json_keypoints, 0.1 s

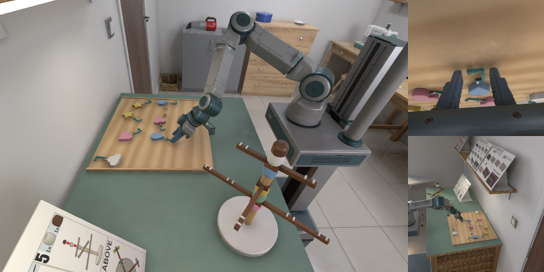R 624 53 28, 61 -10 -79, 16 99 0, 36. Base. Camera 587 721 597, -10 -76 -64, -99 6 8
{"arm": {"points": [551.3, 65.2, 122.6, 619.8, 25.5, 28.2, 628.9, 80.9, 28.2]}, "base": [0.0, 0.0, 0.000]}

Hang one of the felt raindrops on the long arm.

{"arm": {"points": [553.2, 64.6, 119.1, 622.0, 24.9, 24.9, 631.0, 80.3, 24.8]}}
